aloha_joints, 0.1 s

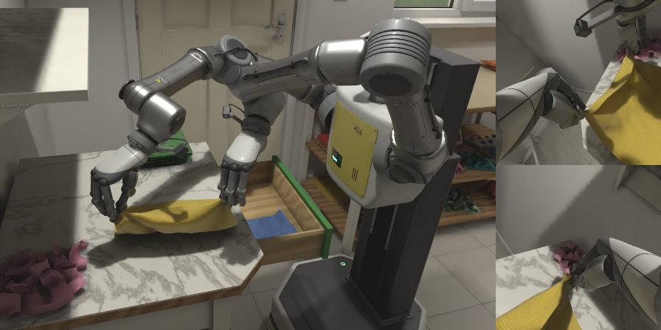R joints 115 19 -107 48 -73 42 -147, 784 154 911, 16 6 -99, 91 37 17, 0, tips 17 43 135, 25 55 136, 7 52 135, -11 52 132. L joints 137 55 -118 113 -89 89 -56, 537 197 937, 11 13 -99, -61 -78 -17, 0, tips 18 -47 132, 26 -61 135, 6 -57 133, -11 -56 131. Torso joints 477. Base. Camera 779 946 1457, -30 -82 -49, -95 32 5
[2.394, 0.954, -2.055, 1.980, -1.559, 1.548, -0.980, 0.00, 0.018, -0.047, 0.132, 0.026, -0.061, 0.135, 0.006, -0.057, 0.133, -0.011, -0.056, 0.131, 2.008, 0.332, -1.860, 0.832, -1.272, 0.725, -2.563, 0.00, 0.017, 0.043, 0.135, 0.025, 0.055, 0.136, 0.007, 0.052, 0.135, -0.011, 0.052, 0.132, 0.477, 0.000, 0.000, 0.000]

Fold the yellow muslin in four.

[2.393, 0.947, -2.052, 1.977, -1.556, 1.549, -0.977, 0.00, 0.019, -0.059, 0.127, 0.023, -0.050, 0.131, 0.006, -0.056, 0.133, -0.011, -0.056, 0.131, 2.007, 0.338, -1.861, 0.838, -1.274, 0.722, -2.563, 0.00, 0.020, 0.065, 0.126, 0.022, 0.041, 0.131, 0.006, 0.046, 0.132, -0.011, 0.052, 0.132, 0.477, 0.000, 0.000, 0.000]
